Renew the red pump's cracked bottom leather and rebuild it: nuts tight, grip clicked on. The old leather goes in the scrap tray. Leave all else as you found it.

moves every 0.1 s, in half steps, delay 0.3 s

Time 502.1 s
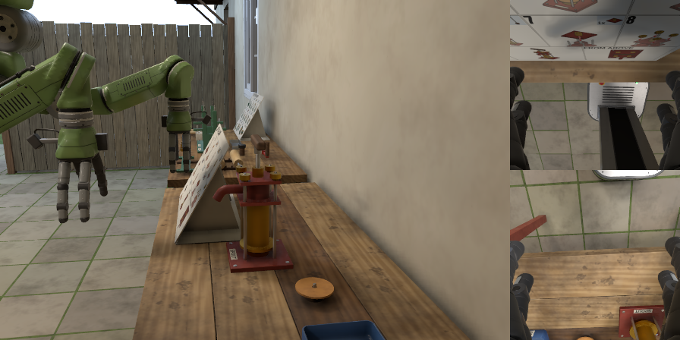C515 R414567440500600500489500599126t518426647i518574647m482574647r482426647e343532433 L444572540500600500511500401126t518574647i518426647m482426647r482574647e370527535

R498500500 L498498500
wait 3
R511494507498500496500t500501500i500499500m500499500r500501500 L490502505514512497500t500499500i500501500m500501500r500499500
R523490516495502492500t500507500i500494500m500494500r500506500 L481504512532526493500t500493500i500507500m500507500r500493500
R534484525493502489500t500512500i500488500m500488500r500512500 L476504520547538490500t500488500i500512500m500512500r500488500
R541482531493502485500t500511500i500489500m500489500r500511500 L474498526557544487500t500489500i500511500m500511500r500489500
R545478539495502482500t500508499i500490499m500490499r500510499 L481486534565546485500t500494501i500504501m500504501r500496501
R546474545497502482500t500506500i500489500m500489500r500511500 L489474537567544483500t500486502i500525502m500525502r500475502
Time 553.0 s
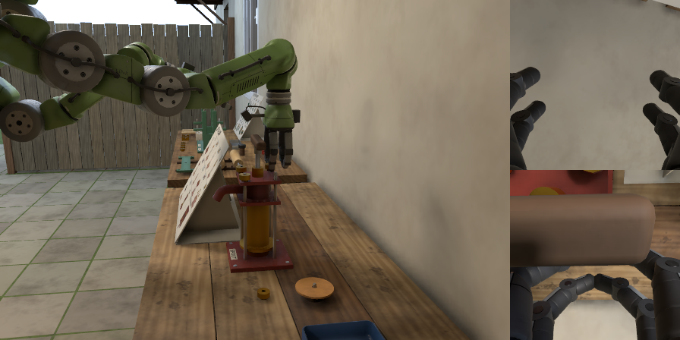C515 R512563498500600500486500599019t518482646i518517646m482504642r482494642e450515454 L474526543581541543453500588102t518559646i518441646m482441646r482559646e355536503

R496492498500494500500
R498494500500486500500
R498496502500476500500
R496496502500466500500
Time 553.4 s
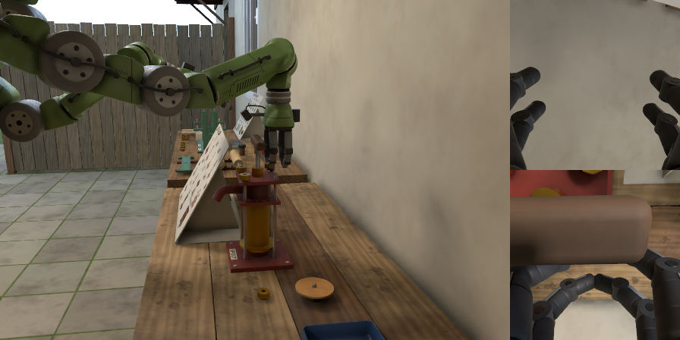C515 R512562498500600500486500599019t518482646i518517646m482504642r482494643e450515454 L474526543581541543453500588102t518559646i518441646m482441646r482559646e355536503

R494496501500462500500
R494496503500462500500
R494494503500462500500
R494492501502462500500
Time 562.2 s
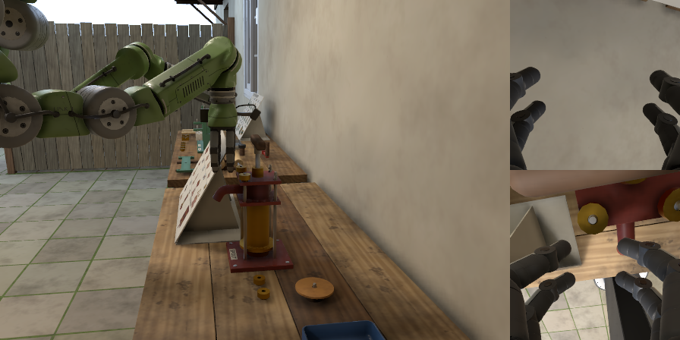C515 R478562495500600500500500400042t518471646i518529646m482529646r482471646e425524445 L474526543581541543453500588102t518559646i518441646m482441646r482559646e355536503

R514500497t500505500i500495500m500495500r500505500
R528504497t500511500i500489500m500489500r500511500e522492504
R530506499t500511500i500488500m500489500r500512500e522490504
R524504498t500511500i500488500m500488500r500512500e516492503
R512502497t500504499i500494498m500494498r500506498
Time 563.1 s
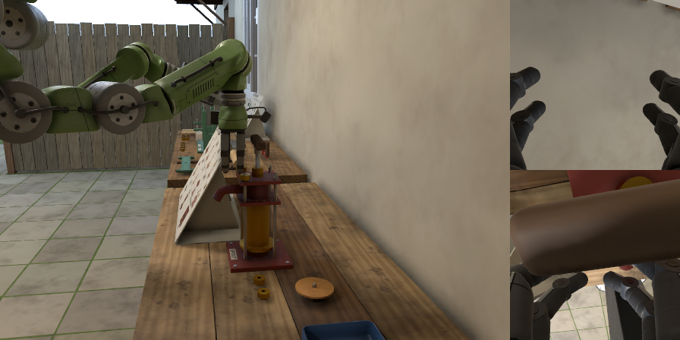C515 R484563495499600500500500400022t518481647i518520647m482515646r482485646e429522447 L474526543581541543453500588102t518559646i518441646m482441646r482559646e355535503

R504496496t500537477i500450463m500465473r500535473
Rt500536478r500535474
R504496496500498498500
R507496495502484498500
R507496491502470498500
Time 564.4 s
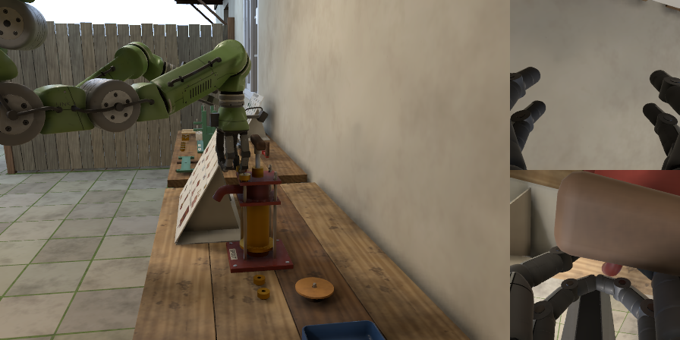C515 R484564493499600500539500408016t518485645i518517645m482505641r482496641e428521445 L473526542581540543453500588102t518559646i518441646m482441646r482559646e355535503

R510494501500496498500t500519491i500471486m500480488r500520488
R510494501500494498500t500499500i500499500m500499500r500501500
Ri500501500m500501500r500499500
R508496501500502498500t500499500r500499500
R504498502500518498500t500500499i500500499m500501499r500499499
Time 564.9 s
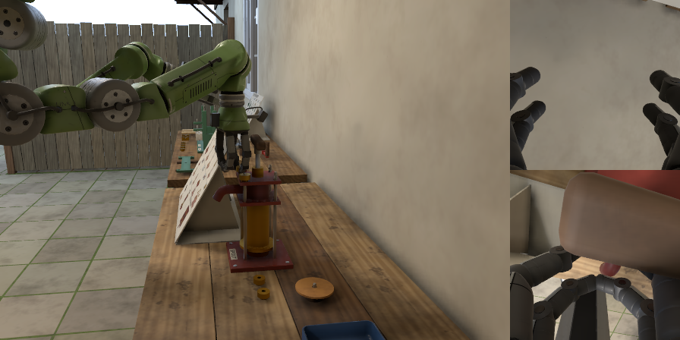C515 R484563493499600500542500409018t518483645i518518646m482506642r482495642e428520445 L473526542581541543453500588102t518559646i518441646m482441646r482559646e355535503

R500498504500532498500t500499499i500501499m500501499r500499499
R496498504500538498500t500495500i500505500m500510502r500489502
R494496503502540500500t501494501i500506501m500513504r500486504
R496498504502540500500t501496501i500504501m500512504r500486504
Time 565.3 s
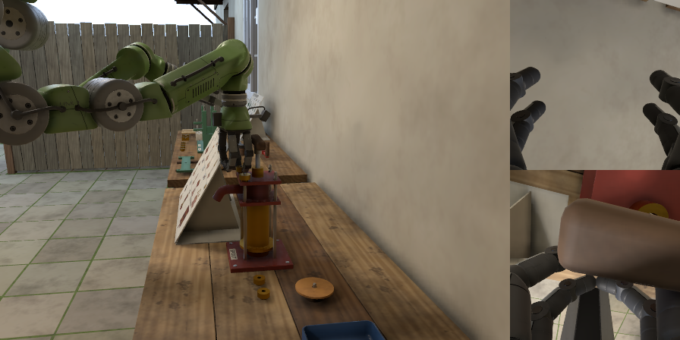C515 R485563494500600500535500406024t518480646i518520646m482508642r482493641e429520445 L474526543581541543453500588102t518559646i518441646m482441646r482559646e356535503

R498498504500538500500t500499501i500501501m500508503r500491503
R498500502500524500500t500501500i500499500
Rm500503501r500497501
hold
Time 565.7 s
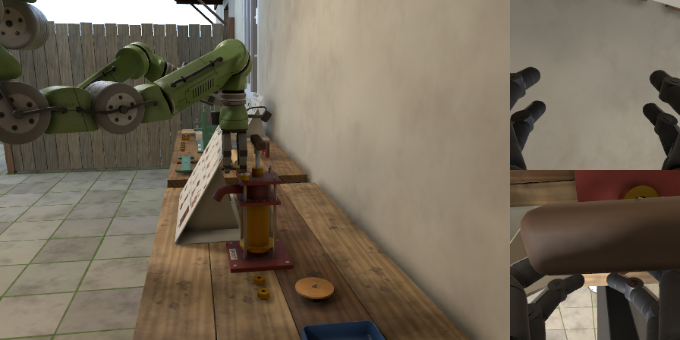C515 R485563495500600500507500400035t519475646i518525647m482520645r482479645e429522446 L474526542581541543453500588102t518559646i518441646m482441646r482559646e355535503

hold
R498498498500498500500t500502500i500497500m500497500r500502500
R498498498500496500500t500508500i500491500m500492500r500508500
R498498498500496500500t500511500i500488500m500488500r500512500
R498498498500496500500t500504499i500494498m500494498r500506498
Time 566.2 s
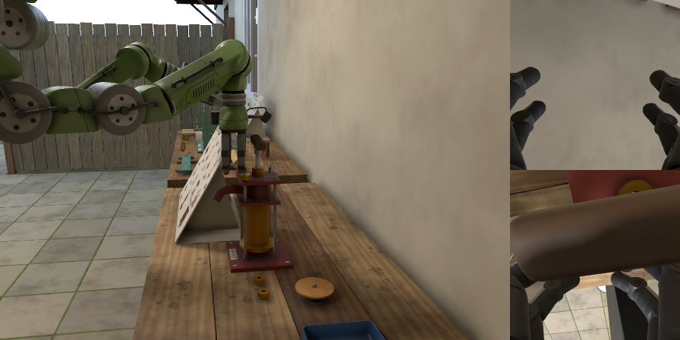C515 R485563495500600500500500400033t519476646i518525647m482524647r482476646e429522446 L474526543581541543453500588102t518559646i518441646m482441646r482559646e355535503

R498498496500496500500t500515493i500476489m500479490r500521490
Rt500528484i500459474m500464476r500536477
R498498498500498500500t500536477i500451463m500460468r500540469
R498498498500494500500i500452465m500466474r500533474
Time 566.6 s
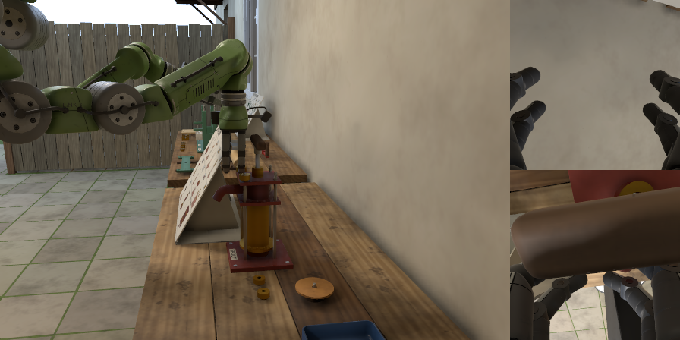C515 R485563495500600500502500400021t519482647i518519648m482514646r482485646e429522446 L474526542581541543453500588102t518559646i518441646m482441646r482559646e355535503

R498496496500484498500t499536478i500451464m500465474r500535474
R499496494500476498500
R499496492500470500500
R499496492500468500500
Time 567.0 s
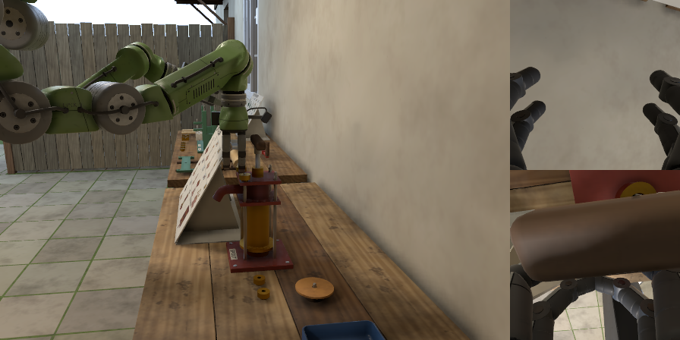C515 R485564495499600500506500400018t519484645i518518646m482504640r482495640e429522446 L474526543581541543453500588102t518559646i518441646m482441646r482559646e355535503

R499496492500468500500
R499496492502470500500
R499496494502482500500
R498496496500492498500
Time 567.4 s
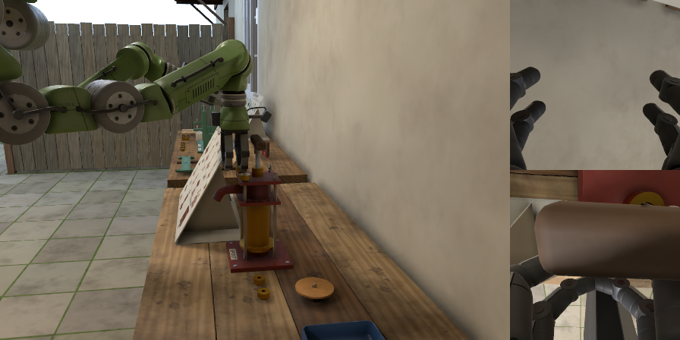C515 R485564494500600500524500403018t518484645i518517646m482504641r482495641e428521446 L474526543581541543453500588102t518559646i518441646m482441646r482559646e355535503

hold
hold
hold
R498496496500494500500t501528485i500459476m500472481r500528481
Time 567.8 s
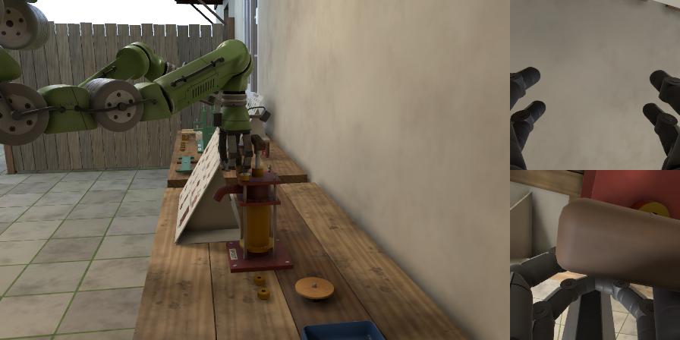C515 R485563494500600500538500407018t518484645i518517646m482504641r482495641e428521445 L474526543581541543453500588102t518559646i518441646m482441646r482559646e355535503

R499496494500488500500t500510496i500484494m500489495r500511495
R498496496502494500500t500499500i500500501m500500501r500500501
R498496498502508500500i500501500m500501500r500499500
R496498500500524500500t500499499i500501499m500501499r500499499
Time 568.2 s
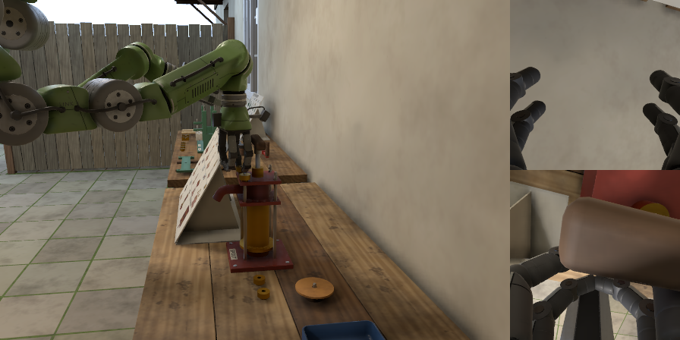C515 R485563494500600500539500408018t518484645i518517646m482504641r482495641e428520445 L474526543581541543453500588102t518559646i518441646m482441646r482559646e355535503

R496498502500534500500t500500499i500501499
R498500504500540500500
R495498506500538500500
R479500508i500499500
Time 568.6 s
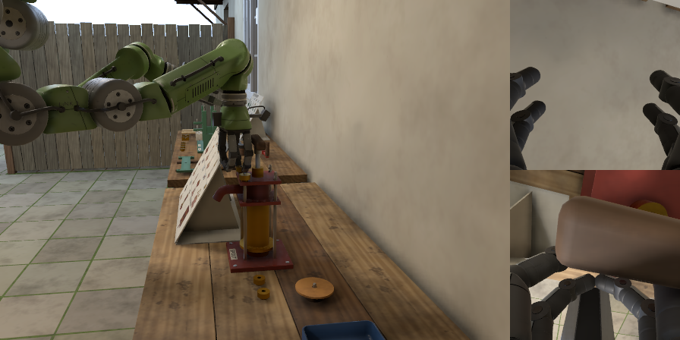C515 R485563494500600500532500405023t518480646i518519646m482507642r482492642e428521445 L474526542581541543453500588102t518559646i518441646m482441646r482559646e355535503

R471498511500502498500i500499500
R501498512t500501500
R538498505t500502500i500497499
R542498484i500494499
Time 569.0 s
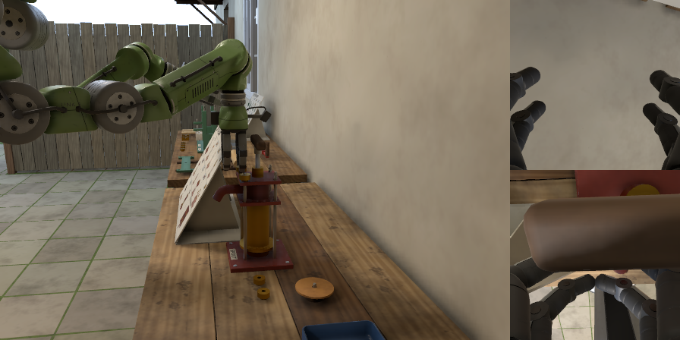C515 R484563495500600500512500401025t518480645i518521646m482507642r482492642e428522446 L474526543581541543453500588102t518559646i518441646m482441646r482559646e355535503

R517500463i500492498
R476500458t500500501i500497500m500505502r500495502
R445498467500500500500t500501500i500501500m500507502r500494502
R446502501t499509499e472502495
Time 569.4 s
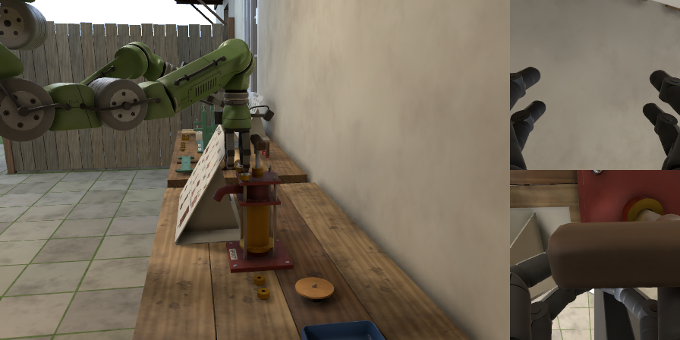C515 R487563495500600500514500401023t518482645i518521646m482507642r482492642e431520447 L473526542581541543453500588102t518559646i518441646m482441646r482559646e355535503

R475502532t499513497e502488524
R523498538r500498501
R554502521t500499500m500504502r500496502
R549500488m500505502r500495502
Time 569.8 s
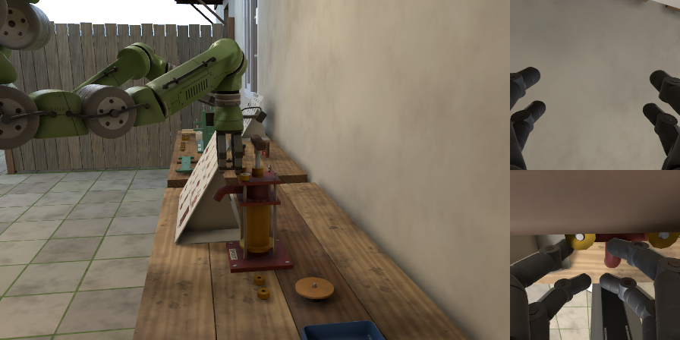C515 R481563492500600500514500401026t518477647i518519646m482513643r482488643e424523442 L474526543581541543453500588102t518559646i518441646m482441646r482559646e355535503

R517500463t500497501
R472498455i500498500m500503501r500497501
R441494466
R445498505
